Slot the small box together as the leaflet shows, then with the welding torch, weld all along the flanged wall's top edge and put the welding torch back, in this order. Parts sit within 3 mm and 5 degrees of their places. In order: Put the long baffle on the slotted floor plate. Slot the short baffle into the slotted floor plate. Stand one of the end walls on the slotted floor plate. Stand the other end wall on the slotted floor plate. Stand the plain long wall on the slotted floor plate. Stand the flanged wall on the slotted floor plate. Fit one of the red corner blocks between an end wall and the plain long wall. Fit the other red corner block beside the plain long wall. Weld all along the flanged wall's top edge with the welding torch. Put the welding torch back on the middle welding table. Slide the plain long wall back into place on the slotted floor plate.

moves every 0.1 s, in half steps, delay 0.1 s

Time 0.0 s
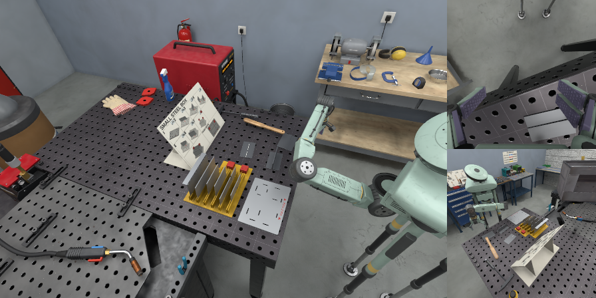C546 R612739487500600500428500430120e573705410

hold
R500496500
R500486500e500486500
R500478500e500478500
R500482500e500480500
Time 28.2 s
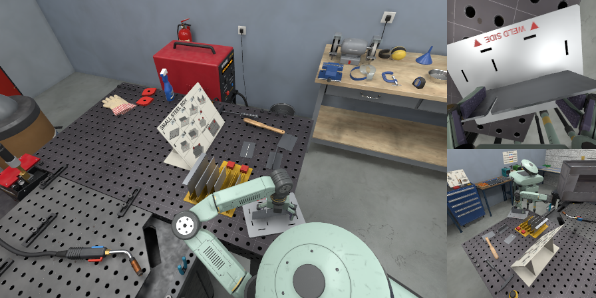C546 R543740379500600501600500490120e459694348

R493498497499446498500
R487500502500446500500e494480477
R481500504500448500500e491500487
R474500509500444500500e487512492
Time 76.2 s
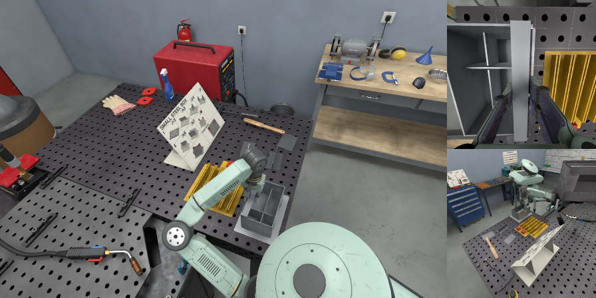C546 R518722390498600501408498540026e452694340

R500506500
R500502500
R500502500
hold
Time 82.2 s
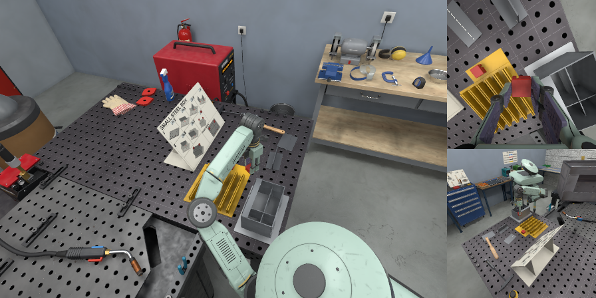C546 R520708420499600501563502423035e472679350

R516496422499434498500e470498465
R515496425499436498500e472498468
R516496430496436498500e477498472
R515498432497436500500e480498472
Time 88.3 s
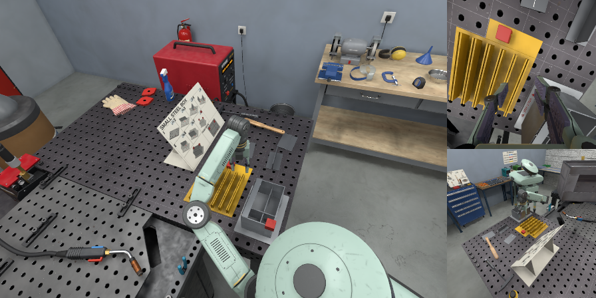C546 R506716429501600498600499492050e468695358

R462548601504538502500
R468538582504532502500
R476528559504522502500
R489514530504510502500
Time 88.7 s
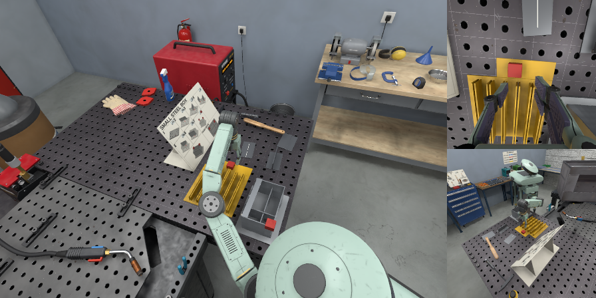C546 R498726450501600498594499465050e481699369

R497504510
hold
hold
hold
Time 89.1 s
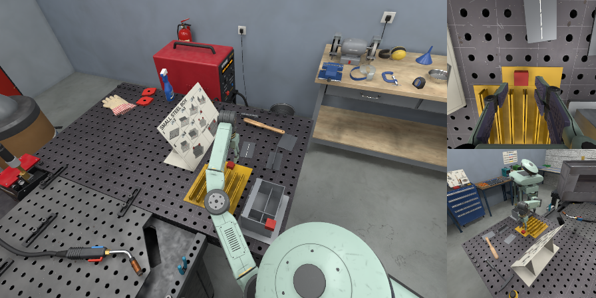C546 R497727454500600500592500461050e484700371

R500524500
R500550500
R498560501
R500552500500502500460
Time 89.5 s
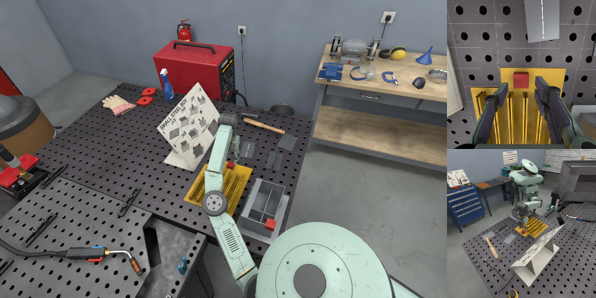C546 R497733454499600500592501461050e481702371

R500530500500500500460
R500510500500500500460
R500500500499500498460
R500500500499500498461
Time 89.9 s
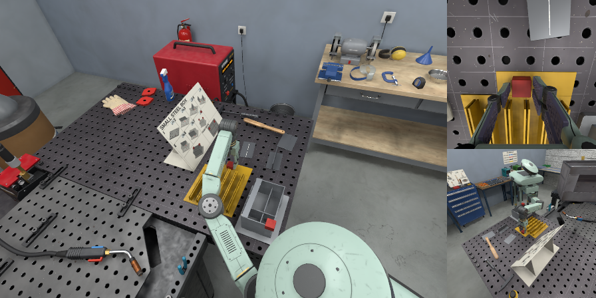C546 R497740454499600500592501461039e478706370

hold
hold
hold
R500496500
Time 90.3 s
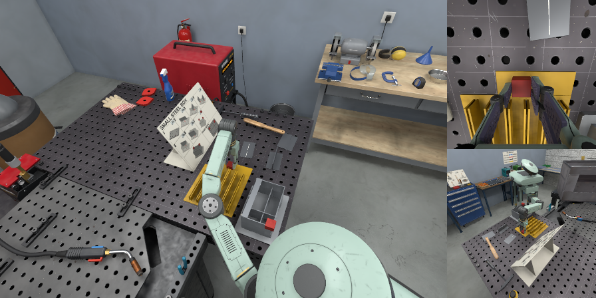C546 R497740454500600500592500461035e478706370

R500470500500506500500
R500436500500512500500
R505406497501516502500
R512388489501522502500
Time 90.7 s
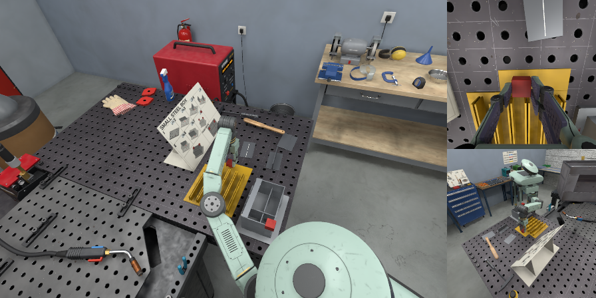C546 R496733454500600499590500457035e481703371

R532396469500536500500
R553418447500546500500e493446470
R570450430500552500500e462458461
R581474417500556500500
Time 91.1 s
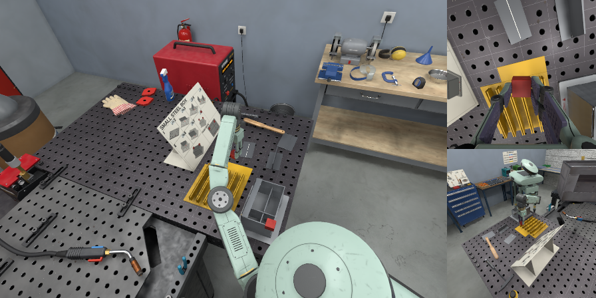C546 R503712448500600501576501435035e487691368

R588486413497560500500
R586490414496560498500
R586492414496562498500
R583496416497562500500
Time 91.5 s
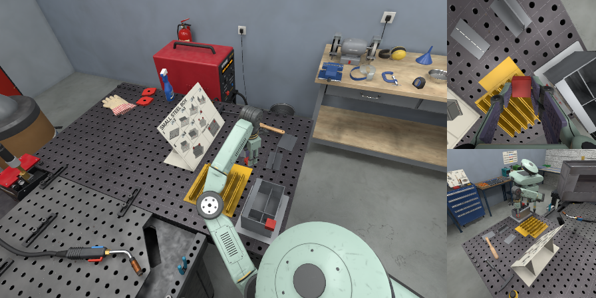C546 R522707430499600501542501409035e479687361

R579500421497562500500
R576502424497562500500
R575502426497562500500
R570502430499558498500
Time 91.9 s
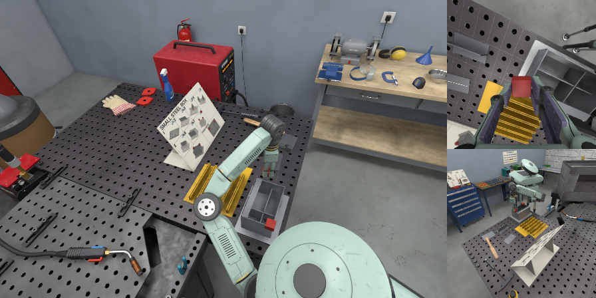C546 R539706413499600501496501400035e478687361

R556508445499546498500
R538514463499530498500
R520524480497516500500
R510530490497508500500
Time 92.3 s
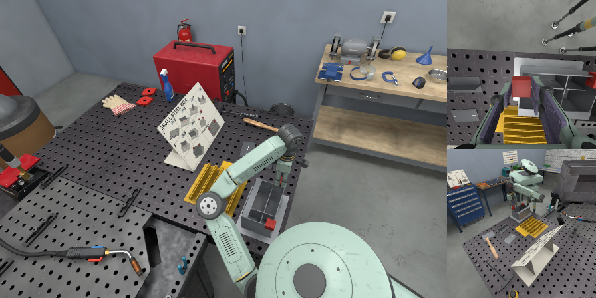C546 R551708401499600501463501407035e480689363

R502520496
hold
R500500500
hold
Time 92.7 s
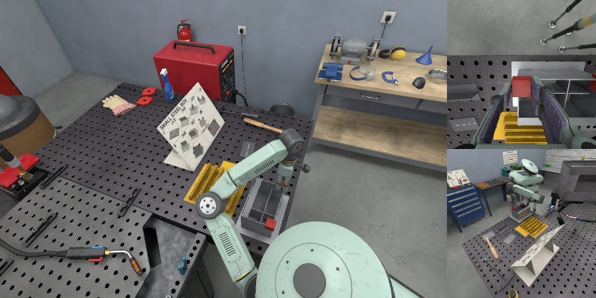C546 R552712400500600500460500408035e479691364

hold
R500504500
R500508500
R500510500
R500508500
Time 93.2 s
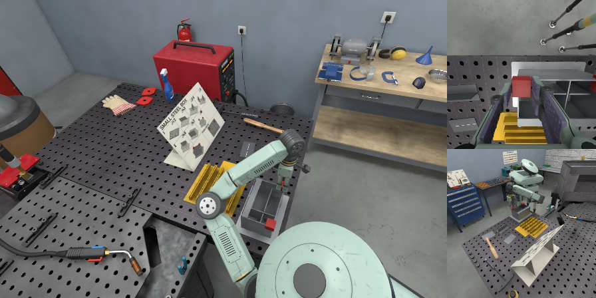C546 R552713400500600500460500408035e479691365

R500508500
R500508500
R500508500
R500508500
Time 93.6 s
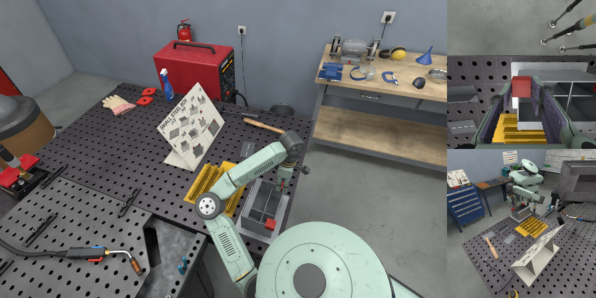C546 R552715400500600500460500408035e479692365

R500508500
R500508500
hold
R500504500
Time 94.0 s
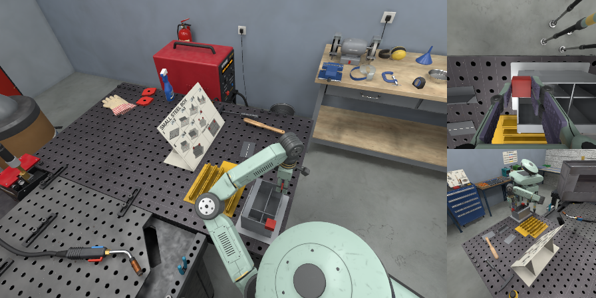C546 R552716400500600500460500408035e478693365

hold
hold
R500500500
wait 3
R500500500500500500515
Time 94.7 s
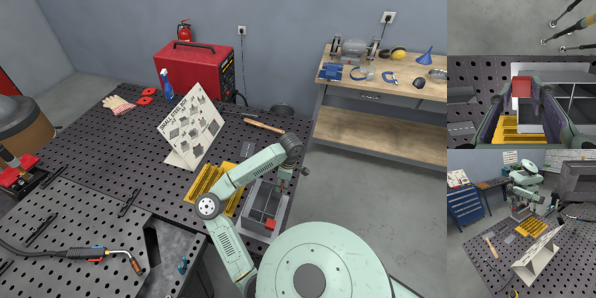C546 R552716400500600500460500408035e478693365

hold
hold
hold
hold
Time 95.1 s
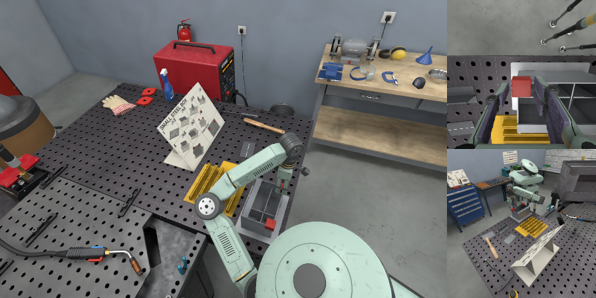C546 R552716400500600500460500408050e478693365

hold
R497490500500498500535
R493466497500494500500
R474454491500482500500
R435468478500454500500
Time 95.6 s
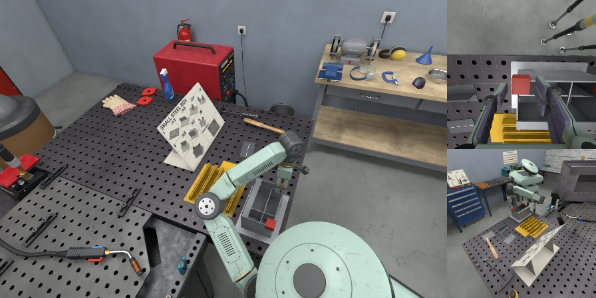C546 R551713400500600500462500408055e478691364

R399486469500430500500
R384494462500420500500
R383496461500416500500
R384496462500418500500
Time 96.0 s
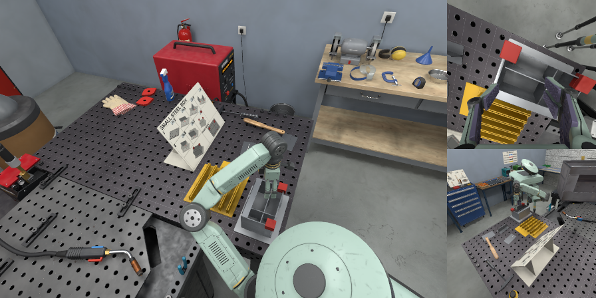C546 R533709393500600501506501400085e464687350

R383496463498416501500
R382496462497416500500
R382496462498416501500
R383496461498416501500
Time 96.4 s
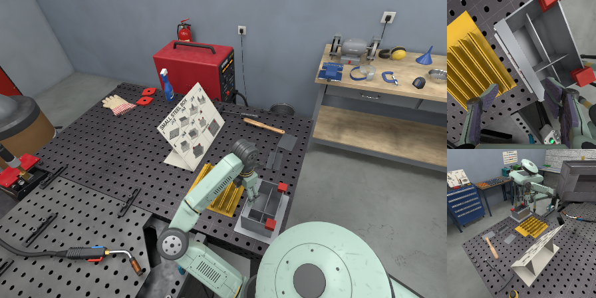C546 R508708385500600501564500423085e450686327

R384496462498418501500
R383494463498418501500
R384496462498418501500
R382498462498418501500
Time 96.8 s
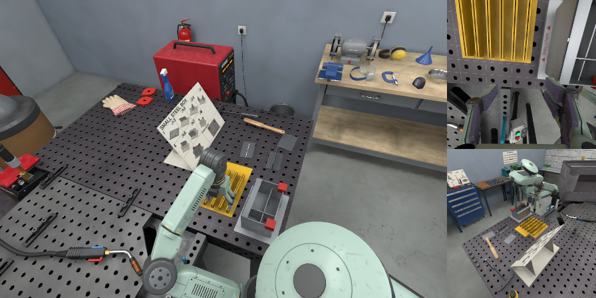C546 R482707377500600500597500475085e444684305

R379500461501420502500
R379506461501426502500
R382512462500432503500
R382516462500438503500
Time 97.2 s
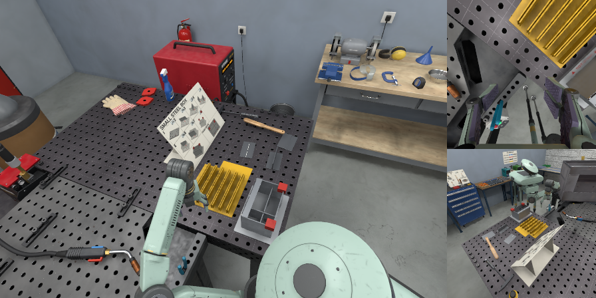C546 R457707368500600501594499534085e444683287

R382522462500444503500
R383528463500450503500e495518469
R384532465500454503500
R383534463501456502500
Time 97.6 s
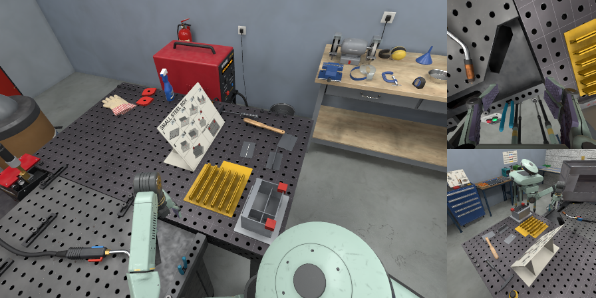C546 R431711359500600500571500570085e444686277

R383534463501458502500
R386534464500458503500
R384536465501458504500
R385536467501460504500
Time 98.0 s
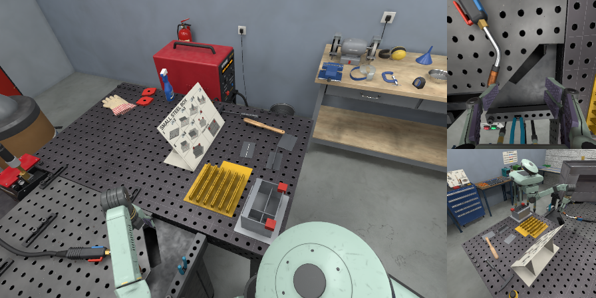C546 R406719351500600500543500590085e443690275

R384536465500458503500
R388534467500460503500
R397532470501464504500
R415526477501470504500
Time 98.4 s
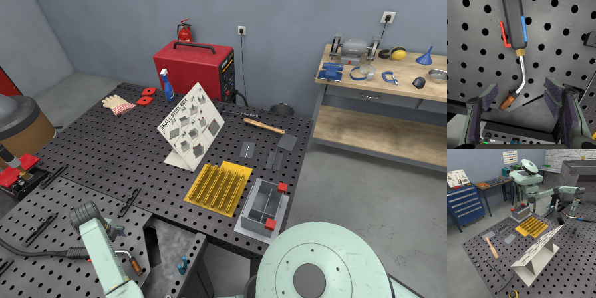C546 R381726343499600500513500599085e440694280

R440518484500478503500
R470510497
R492504503
R501500504500502503500
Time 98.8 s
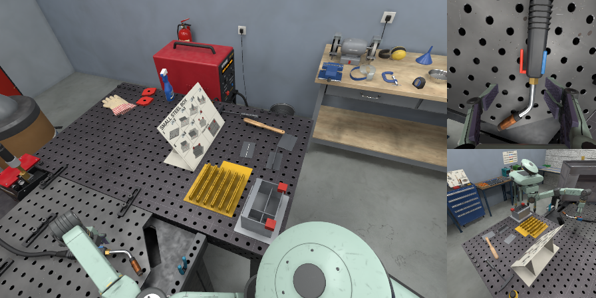C546 R368730338499600500495500600085e437697286

hold
B502501500
B509503498
B517505497
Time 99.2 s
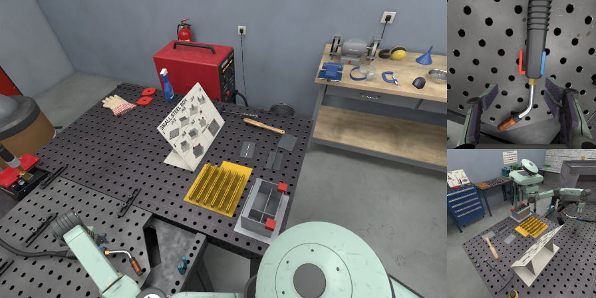C546 R368730339497600500496500600085e437697286

B517505497
hold
hold
hold
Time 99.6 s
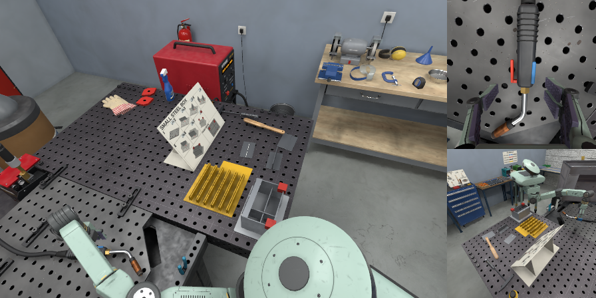C546 R362731343498600500497500600085e432697290

hold
hold
hold
hold
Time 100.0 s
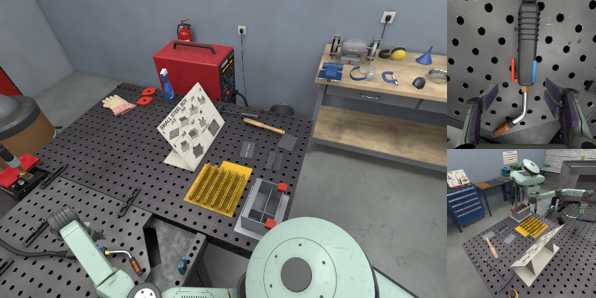C546 R363730343497600500497500600085e432697290

hold
R490520503500502490487
R482538503500504480500
R483548504500502480500
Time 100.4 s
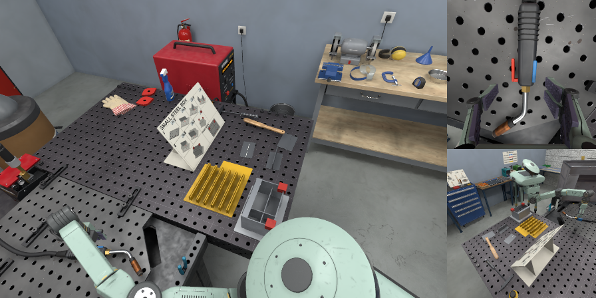C546 R362731343500600500498500600085e432698292

R490544503500502486500
R494538499
R497536500
R499522498
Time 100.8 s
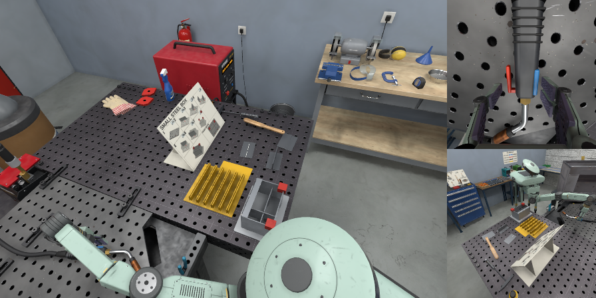C546 R360741343512599500500500600072e430704302

hold
hold
R500500500500500500479
R500500500
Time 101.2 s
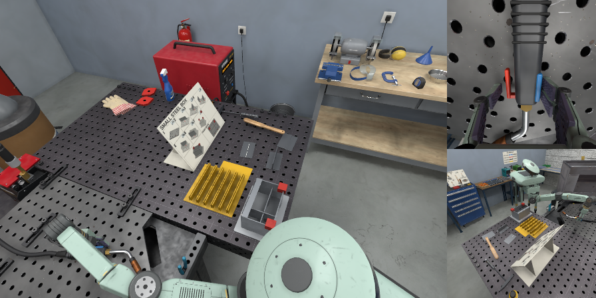C546 R360744343511599500499500600072e429705300

hold
hold
hold
hold
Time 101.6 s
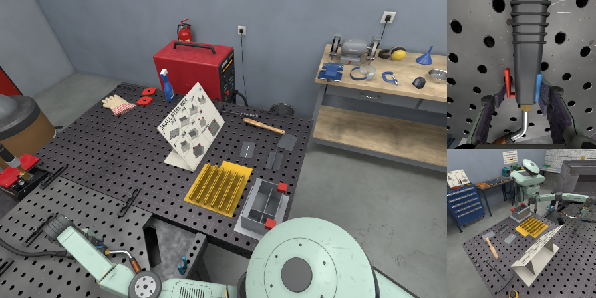C546 R360744343511599500499500600055e429705300

hold
R499500498500500500495
hold
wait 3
R500500500500498500490
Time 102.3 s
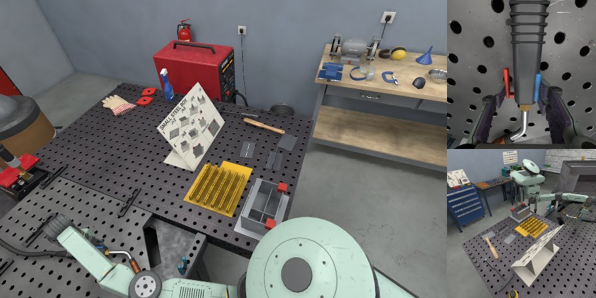C546 R360744343511599500500500600054e429705300

hold
hold
hold
R504494499
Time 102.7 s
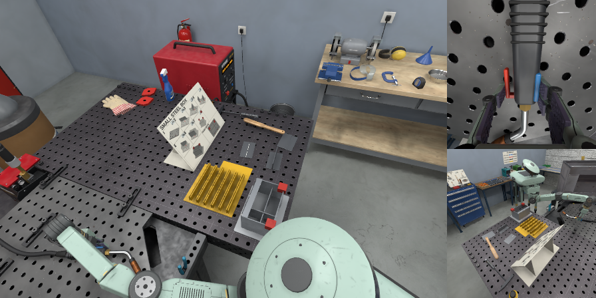C546 R360744343511599500500500600054e429705300

R512476499502498496500
R523458501506498491500
R531442505512496486500
R537436510520494486500
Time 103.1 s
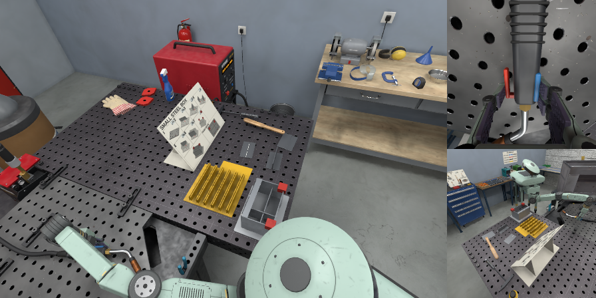C546 R362741343515599502500498600054e429704301

R546430516529494482500
R557432521535492480500
R563440526539490482500
R568448530543488484500
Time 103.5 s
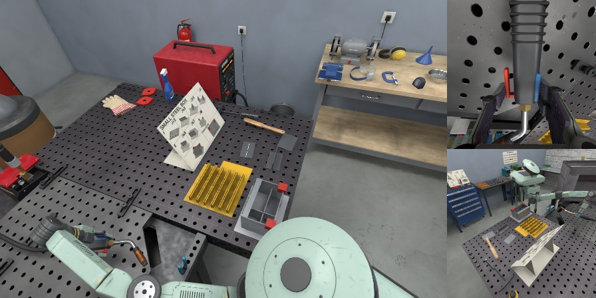C546 R371728347527594522496479598054e430702295

R573454534547486486500e509532385
R576460537545486487500
R578464537542488487500
R580468539538490488500
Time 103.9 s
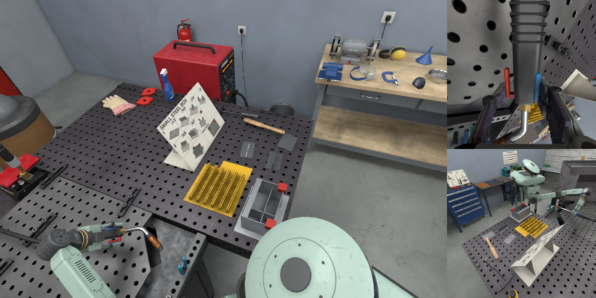C546 R385721355530580552485450585054e432708273

R578472537533490488500
R581472538530492491500
R580474536526494491500
R581476538523496491500
